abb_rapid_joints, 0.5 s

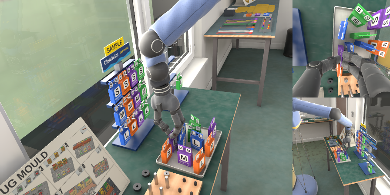R joints 81 23 -114 85 -65 0 -36, 744 -111 96, -12 -1 -99, -98 -13 12, 0, tips 0 -11 176, 15 10 178, -15 10 178. Torso joints 918. Base. Camera 325 494 692, 57 -65 -50, -80 -59 -13
MoveAbsJ [80.7,23.4,-114.5,84.7,-64.8,-0.4,-35.9], vmax, fine, tool0;
g_MoveTo 0.0;
Set_thumb [0.0,-11.1,176.2];
Set_index [15.2,10.4,177.6];
Set_middle [-15.2,10.0,177.8];
Set_torso [918.3];
Set_base [0.0,0.0,0.0];

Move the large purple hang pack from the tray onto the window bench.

MoveAbsJ [85.8,25.1,-112.9,90.0,-69.1,2.2,-32.3], vmax, fine, tool0;
g_MoveTo 0.4;
Set_thumb [0.0,-5.5,173.3];
Set_index [15.2,5.4,175.6];
Set_middle [-15.2,4.3,175.6];
